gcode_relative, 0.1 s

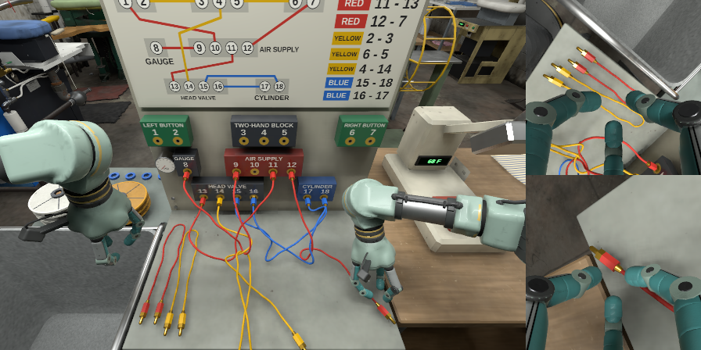R 393 -270 933, -40 -24 -88, 76 45 -47, 26, tips 0 -21 146, 18 10 146, -18 11 146. L 404 288 1100, 5 13 -99, 34 93 14, 27, tips 0 22 147, 18 -11 146, -18 -10 146. Base. Head 0 40. Camera 111 1 1532, 76 0 -65, 0 -100 0

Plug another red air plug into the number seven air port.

T1 G91 G1 X-4.3 Y-2.5 Z-2.0 A-0.8 B1.3 C0.2 S26.5
T2 G91 G1 X0.0 Y0.0 Z0.0 A0.0 B0.0 C0.0 S27.2
